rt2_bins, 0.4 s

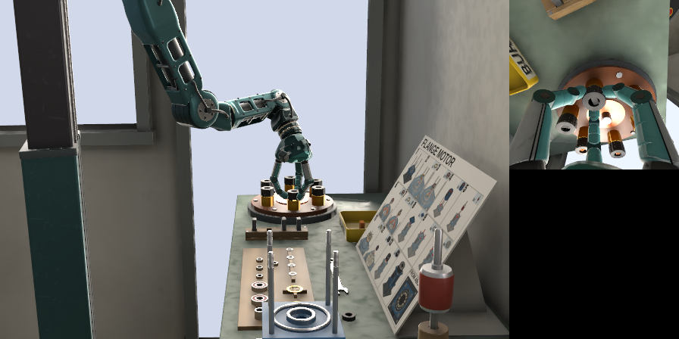R 467 127 72, 0 0 -100, -44 90 0, 28, tips 0 -23 151, 19 11 150, -19 11 151. Camera -9 -1375 505, 23 95 -23, 97 -24 -2

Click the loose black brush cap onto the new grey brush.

0 128 128 123 128 128 128 232 128 128 128 128 128 128 128 128 128
